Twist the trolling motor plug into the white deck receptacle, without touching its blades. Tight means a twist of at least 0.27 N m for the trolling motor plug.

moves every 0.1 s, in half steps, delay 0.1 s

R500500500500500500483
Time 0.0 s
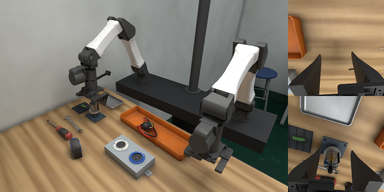C531 R442640469498600501578502438075 L559641374499600500576501436075

R509474493498500500500
R523432484494502499500
R547412463497506493500
R574406431500508490500
R602414399502512486500
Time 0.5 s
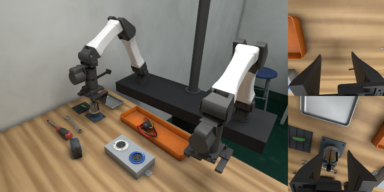C531 R444637468500600502578501437058 L559641374499600500576501436075

R627438383505516483500
R647474382512520478500
R656506392518524477500
R662524405522526477500
R665528412521526481500
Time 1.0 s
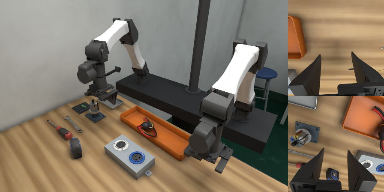C531 R462627447504600500576496436058 L559641374499600500576501435075

R667534412517526485500
R669546412510526487500
R661554423510526489500
R646556439510524491500
R617550453509522493500
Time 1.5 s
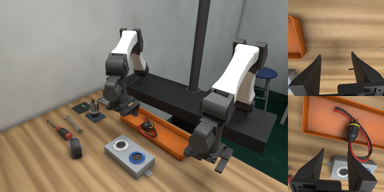C531 R488633433511599505571496430058 L559641374499600500576501435075

R585538465
R555526475
R532516481501512496500
hold
hold
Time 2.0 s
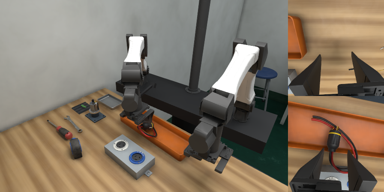C531 R501637429513599508566497425058 L559641374499600500576501435075

R506516489500506498500
R502542500507512497500
R500572512513518496500
R500596522517522497500
R501610531521524497500
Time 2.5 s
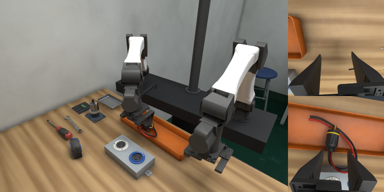C531 R501639429514599508564497423058 L559641374499600500576501435075

R498600526519522497500
R498578512511520498500
R498552502
hold
hold
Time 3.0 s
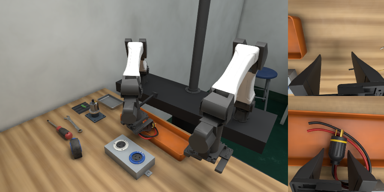C531 R501651433516598514557503418058 L559641374499600500576501435075

R500522502504506499500
hold
hold
R499520506504506499468
hold
hold
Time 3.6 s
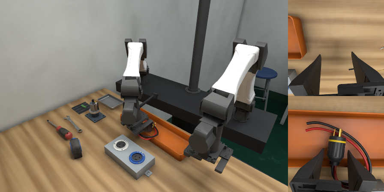C531 R501651432516598514556503417058 L559641374499600500576501435075

R499518506506504499500
hold
hold
R497518506506504499512
hold
hold
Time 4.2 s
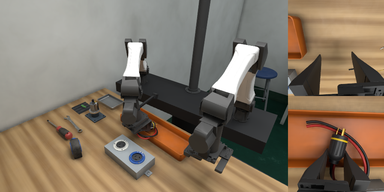C531 R501652432516598514556502417049 L559641374499600500576501435075

hold
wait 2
R501512506511512492500
R505506507519520485500
R509504508524526480500
R509502506526528476500
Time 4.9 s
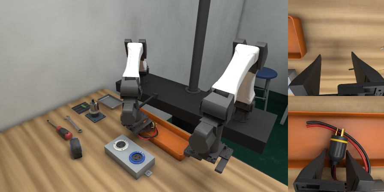C531 R502652432518597515554503416050 L559641374499600500576501435075

R509502508524526480500
R507504509521522483500
hold
hold
hold
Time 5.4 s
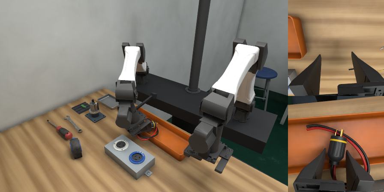C531 R503650432529594520546505411050 L559641374499600500576501435075

hold
R502476512503502509508
R508446515496498522500
R515436509481494539500
R520430501467492555500
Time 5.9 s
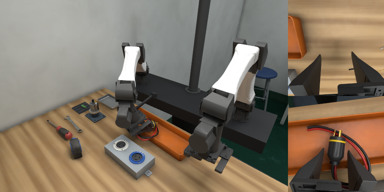C531 R503650433528594521545507411058 L559641374499600500576501435075

R529436497452492567500
R528454490442496571500
R520474489435502572500
R510486489430510569500
R502484488424516565500
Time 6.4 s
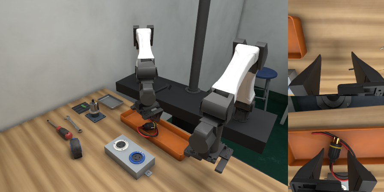C531 R511641438497600502551503414058 L559641374499600500576501435075

R501474484418518557500
R497462479417520547500
R498456475423520538500
R494460473435518526500
R492466472448516518500
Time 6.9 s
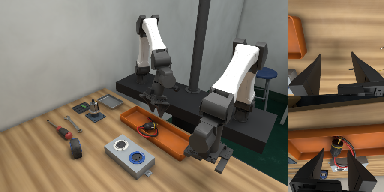C531 R513639442470591470549488414058 L559641374499600500576501435075

hold
hold
R495482483481508503500
hold
R499492494
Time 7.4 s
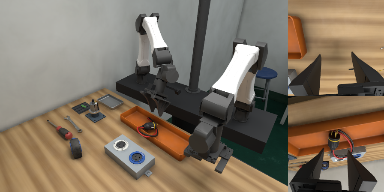C531 R512637439463583459545477414058 L559641374499600500576501435075

R488522498495506503500
R480556499499508504500
R472582495497512504500
R469600491496512501500
R475610490498508500500
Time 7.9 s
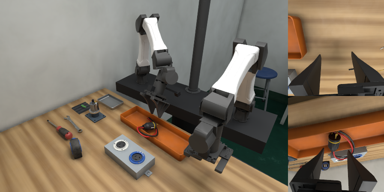C531 R511641439462582458544476413058 L559641374499600500576501435075

R482600489498502498500
R493572483
R499548480495496495500
R498534486
R499524492
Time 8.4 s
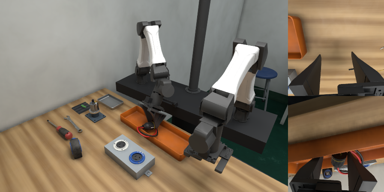C531 R508654438461582459542476412058 L559641374499600500576501435075

R499520496500498498500
hold
hold
R497522504502500498468
hold
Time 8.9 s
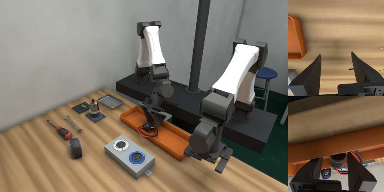C531 R508654436461582458542475413054 L559641374499600500576501435075

R497520506
hold
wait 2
R499460492498500498500 L500500500500500500481
R504404474491498494500
R511358455480486485500
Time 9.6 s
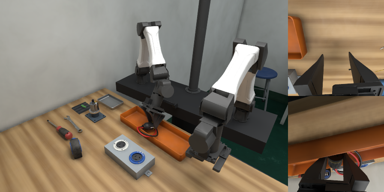C531 R508654436462582457542474413037 L559641374499600500576501435056

R521322437468474474500
R526326429457458467500
R529358438453444464500 L498496502500502502500
R529390446453432468500 L482472513504516515500
R533410449445424475500 L462444524505532529500
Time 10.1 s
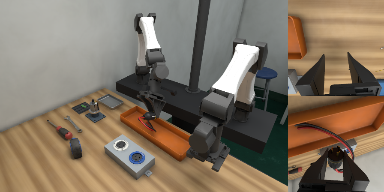C531 R510633429478579443547457423037 L558641374499600500576501435056

R533414457440422482500 L445418538509548544500
R532400457431420489500 L433394550509560556500
R530380454420422495500 L425382559508568564500
R524362455411422501500 L422380564507572568500
R518356464403424508500 L425380571507576570500
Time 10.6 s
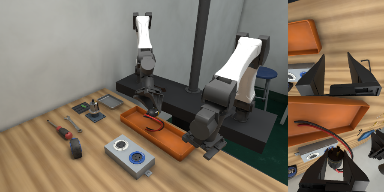C531 R512626425510566425563438454037 L552631379480598507559517421056

R514356476400426516500 L431378576504578572500
R512360490401428524500 L434374578502578573500
R510366504402432528500 L436370581499578577500
R508368513401436534500 L438368583495576576500
R504370523400440538500 L442368584493572578500
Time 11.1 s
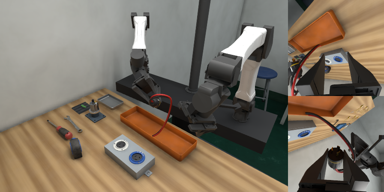C531 R512613423534535413574433503037 L542614390454586521518533407056

R502376535400442542500 L445370588491570578500
R503384543399446548500 L446372592489568579500
R501392553398448552500 L448378597487568581500
R502400559400450554500 L447382601486568585500
R502410561406454553500 L447384611486568585500
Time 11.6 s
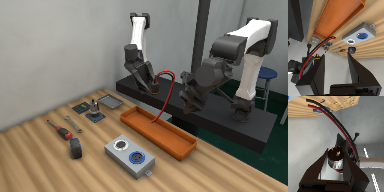C531 R511600428553507416578458546037 L535597402435566537475527407056

R503420557415462551500 L446388621486566583500
R504434547430470541500 L447402627492560574500
L449416627495554564500
L456434606500542551500
L466452582500532538500
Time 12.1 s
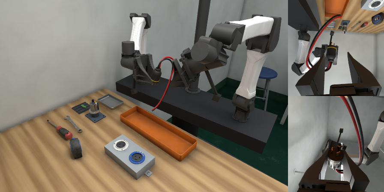C531 R511593435567493426573492568037 L527582421430543556440506420056

L477468551
L485478530
hold
hold
hold
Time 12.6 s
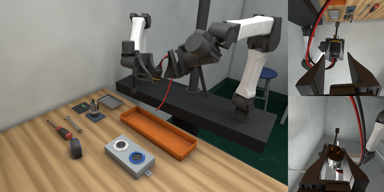C531 R511592436570492429571497570037 L523578427431535563432498427056

hold
hold
hold
hold
hold
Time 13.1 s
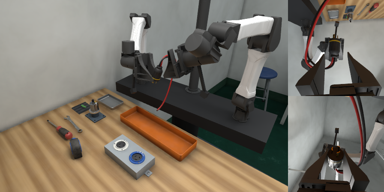C531 R511592436570492429571497570037 L523578427431535563432498427056

hold
hold
hold
L492500523496498510500
L478504533489494516500
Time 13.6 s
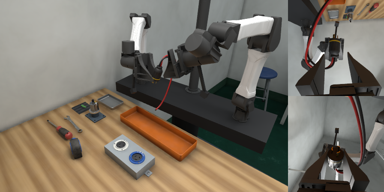C531 R511592436570492429571497570037 L523578427431535563432498426056

L463504553488492524500
L445500564487488530500
L426506557492486525500
L416516543497486518500
L421516525
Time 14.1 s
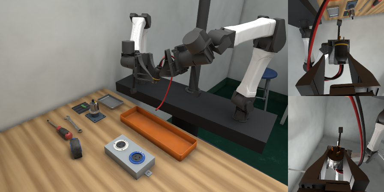C531 R511592436570492429571497570037 L519582438428532562432490427056

L438514518
L454514511
hold
hold
L485512493500494498500
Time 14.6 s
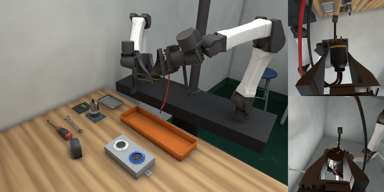C531 R511592436569492428572497570037 L511582442425528560435487425056

hold
hold
hold
hold
hold
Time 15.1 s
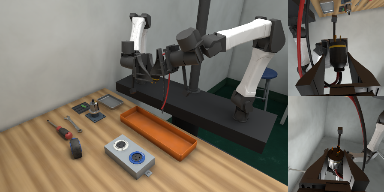C531 R511592436569492428572497570037 L511582441425528560436487425056

hold
hold
hold
hold
hold
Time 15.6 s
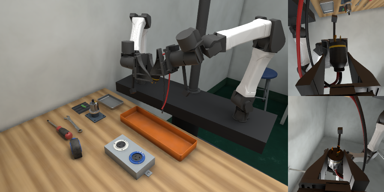C531 R511592436569492428572497570037 L511582441425528560436487425056

L491502492498500498500
L493492491496504499500
L493488491494506499500
L493486491
L493486493494506501500
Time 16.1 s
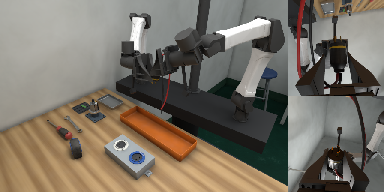C531 R511592436569492428572497570037 L510582441425529560435487425056

hold
hold
hold
hold
hold
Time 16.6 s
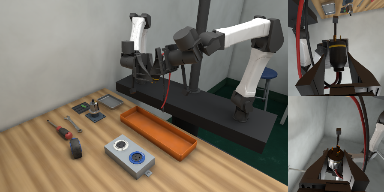C531 R511592436569492428572497570037 L511582441427530561433486427056

hold
hold
hold
hold
hold
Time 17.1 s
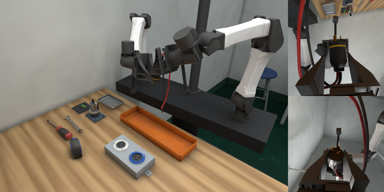C531 R511592436569492428572497570037 L511582441427530561433486427056

hold
L487482484497496508500
L482474477492494513500
L480472472491492515500
L478470472
hold
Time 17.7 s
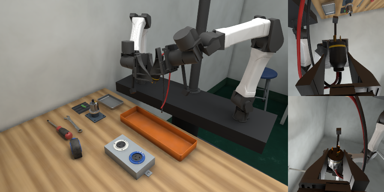C531 R511592436569492428572497570037 L511581441427530561433486427056

hold
hold
hold
hold
hold
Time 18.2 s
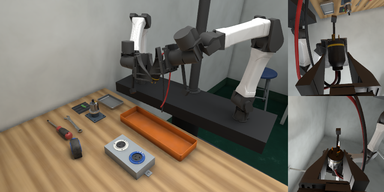C531 R511592436569491428572497569037 L510581440426530560434484426056

hold
hold
L483476479492494511470
hold
hold
hold
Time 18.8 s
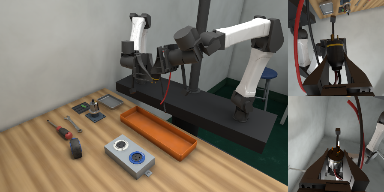C531 R511592436569491428572497569037 L510581440425530560434484426037

hold
hold
hold
hold
hold
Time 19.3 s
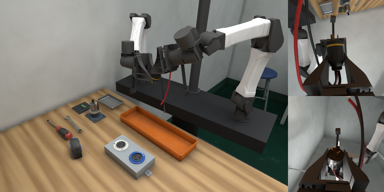C531 R511592436569491428572497569037 L510581440425530560434483426037

hold
R503480507489498504521
hold
hold
R503484507
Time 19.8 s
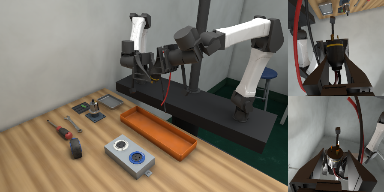C531 R511591436569491428572498569058 L510581439425530559435483426037

R489488518493498503500
R467494543496498499500
R429506539507508493500
R387524510527526482500
R366538476543540475500 L480500489497492504500
R363544449553548472500 L467542489499484494500
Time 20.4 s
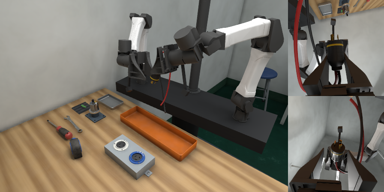C531 R503591438566491425575497566058 L510581439425530558435483426037

R359554434562554470500 L453588488501472484500
R355556431566558470500 L439634488502460474500
R358566442569562473500 L430674480504448466500
R365580457575562476500 L425686465502440466500
R374592475579560479500 L410658428498438475500
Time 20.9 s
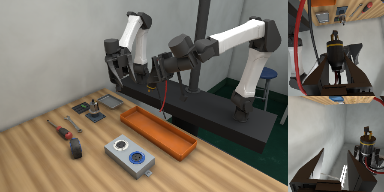C531 R481595430544504410587474541058 L505594439423538551442489419037

R386598493580556483500 L390612380491442490500
R393600511582554485500 L383572347490454500500
R400602530585552488500 L390542330493470505500
R409598546585548490500 L400510319496482512500
R421592558582544493500 L417494326
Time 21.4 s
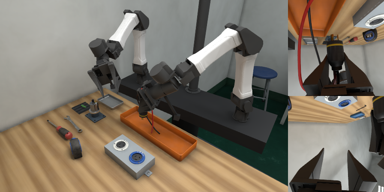C531 R463605425519533408591458503058 L493622426421554530463498407037

R439580563572534494500 L440492360
R458564558558526495500 L462500409
R474548548543516497500 L478504450
R484534534
L491498494
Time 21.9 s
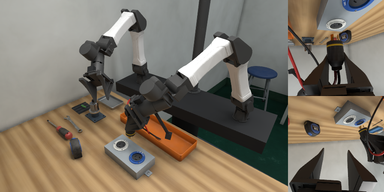C531 R454615431505562421587458472058 L483622400416550522471494404037

hold
hold
R488506502
hold
L477494494497502504500
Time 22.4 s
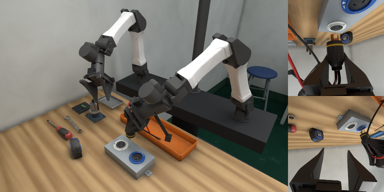C531 R454617434504567426586460468058 L483623400417550525469495405037

L463502492494500501500
L448512495492500499500
L436524497492502497500
L435530499
L439532502496502501500
L453530500
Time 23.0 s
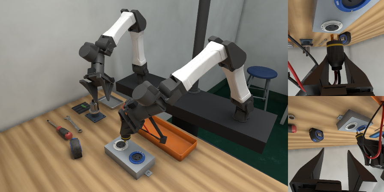C531 R454617434504567426586460468058 L477625399418551524468494405037

L466522496
L471510493
L471496493494498509500
hold
hold
